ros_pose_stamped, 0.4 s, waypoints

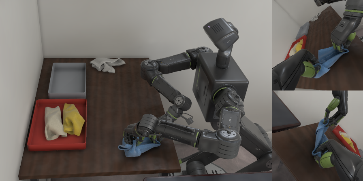R 333 191 816, 6 1 -100, 95 32 6, 0, tips 16 48 121, 22 60 125, 4 58 124, -13 55 121, -28 57 109. L 448 279 891, 0 0 -100, -35 94 0, 0, tips 15 -46 121, 17 -60 125, 4 -59 126, -12 -53 122, -28 -54 110. Base. Camera 633 1393 1935, -12 -82 -56, -99 11 6
right_pose: {position: {x: 0.3333, y: 0.1906, z: 0.8162}, orientation: {x: 0.584, y: 0.811, z: 0.022, w: 0.019}}
right_gripper: {position: 0.0000}
right_thumb: {thumb_x: 0.0163, thumb_y: 0.0478, thumb_z: 0.1206}
right_index: {index_x: 0.0216, index_y: 0.0600, index_z: 0.1252}
right_middle: {middle_x: 0.0043, middle_y: 0.0580, middle_z: 0.1240}
right_ring: {ring_x: -0.0126, ring_y: 0.0552, ring_z: 0.1215}
right_little: {little_x: -0.0277, little_y: 0.0568, little_z: 0.1091}
left_pose: {position: {x: 0.4476, y: 0.2793, z: 0.8913}, orientation: {x: 0.175, y: -0.984, z: 0.002, w: 0.001}}
left_gripper: {position: 0.0000}
left_thumb: {thumb_x: 0.0153, thumb_y: -0.0460, thumb_z: 0.1214}
left_index: {index_x: 0.0170, index_y: -0.0598, index_z: 0.1255}
left_middle: {middle_x: 0.0037, middle_y: -0.0590, middle_z: 0.1258}
left_ring: {ring_x: -0.0124, ring_y: -0.0530, ring_z: 0.1222}
left_little: {little_x: -0.0279, little_y: -0.0543, little_z: 0.1095}
base: {forward: 0.0000, left: 0.0000, turn_left: 0.000}

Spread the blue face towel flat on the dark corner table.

right_pose: {position: {x: 0.3356, y: 0.1838, z: 0.8261}, orientation: {x: 0.581, y: 0.814, z: 0.021, w: 0.019}}
right_thumb: {thumb_x: 0.0194, thumb_y: 0.0692, thumb_z: 0.1090}
right_index: {index_x: 0.0202, index_y: 0.0415, index_z: 0.1179}
right_middle: {middle_x: 0.0044, middle_y: 0.0500, middle_z: 0.1211}
right_ring: {ring_x: -0.0126, ring_y: 0.0543, ring_z: 0.1215}
right_little: {little_x: -0.0279, little_y: 0.0562, little_z: 0.1091}
left_pose: {position: {x: 0.4477, y: 0.2764, z: 0.8982}, orientation: {x: 0.191, y: -0.982, z: 0.003, w: 0.003}}
left_thumb: {thumb_x: 0.0199, thumb_y: -0.0702, thumb_z: 0.1085}
left_index: {index_x: 0.0197, index_y: -0.0400, index_z: 0.1176}
left_middle: {middle_x: 0.0046, middle_y: -0.0476, middle_z: 0.1205}
left_ring: {ring_x: -0.0121, ring_y: -0.0527, ring_z: 0.1214}
left_little: {little_x: -0.0279, little_y: -0.0546, little_z: 0.1095}
base: {forward: -0.0001, left: 0.0000, turn_left: 0.000}
